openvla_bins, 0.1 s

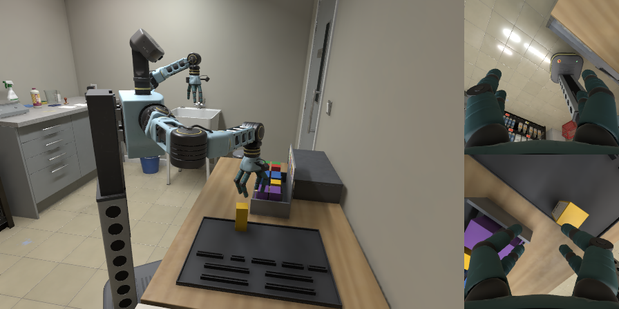R 72 132 944, 1 96 27, -86 15 -49, 55, tips 18 -35 131, 19 36 131, -19 36 131, -19 -36 131. L -222 -329 1500, -4 94 34, 42 33 -84, 112, tips 19 66 131, 19 -66 131, -19 -66 131, -19 66 131. Base. Camera 1431, 4 -94 -34

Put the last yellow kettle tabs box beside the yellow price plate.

123 133 121 130 148 136 108 128 128 128 128 128 128 128 128 128 128 128 128 128 128 128 128 128 128 255 128 128 128 128 128 128 128 128 128 128 128 128 128 128 128
